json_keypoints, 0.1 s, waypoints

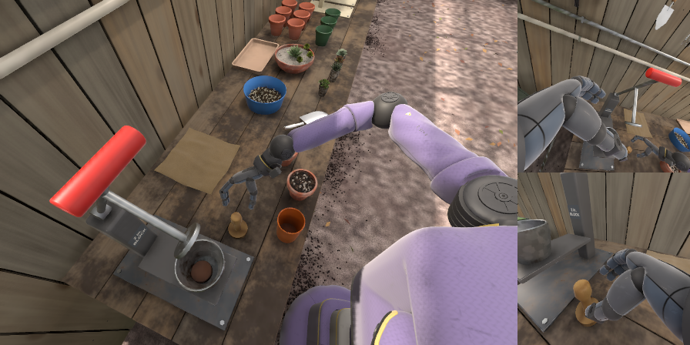R 534 -302 118, 1 66 -75, 100 -1 0, 58, tips 17 4 106, 26 78 107, 7 78 107. L 516 49 505, 0 -84 -54, -98 -10 15, 83, tips 17 11 104, 26 -92 107, 7 -92 107. Camera 433 -16 741, 8 -54 -84, -98 -18 2
{"right": {"points": [532.9, -380.7, 208.5, 494.6, -301.5, 117.9, 573.1, -302.4, 118.0], "thumb": [17.0, 4.0, 105.6], "index": [26.3, 78.1, 106.7], "middle": [7.2, 78.1, 106.7]}, "left": {"points": [515.5, 150.4, 569.9, 465.2, 44.3, 512.9, 566.3, 54.1, 497.9], "thumb": [16.7, 10.8, 104.2], "index": [26.3, -91.7, 106.6], "middle": [7.2, -91.7, 106.6]}}

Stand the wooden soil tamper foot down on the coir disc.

{"right": {"points": [533.1, -362.8, 197.9, 499.7, -283.7, 107.3, 568.4, -284.5, 107.3], "thumb": [17.0, 7.4, 105.5], "index": [26.3, 72.5, 106.8], "middle": [7.2, 73.1, 106.7]}, "left": {"points": [515.4, 150.4, 569.9, 465.2, 44.2, 513.0, 566.2, 54.0, 498.1]}}
